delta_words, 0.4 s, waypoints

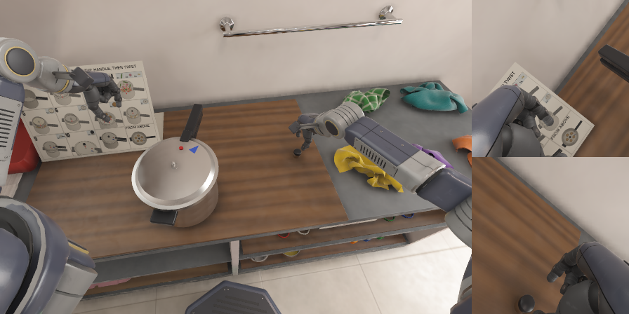R 219 593 489, 0 100 0, -15 0 99, 25, tips 15 20 125, 15 75 126, 6 44 74, -10 40 66, -21 39 60. L -321 414 444, 3 100 -1, -25 0 -97, 24, tips 15 -20 124, 15 -74 125, 6 -43 74, -10 -40 66, -21 -39 60. Base. Head 12 54. Camera 693, 0 82 58, 100 0 0

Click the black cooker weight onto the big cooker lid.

R right 0t500499500i500500500m500500500r500500500l500500500 L left 35 down 17 near 2 ccw 16 tipleft 2 close 1t500500500i500501500m500500500l500500500 B500500500
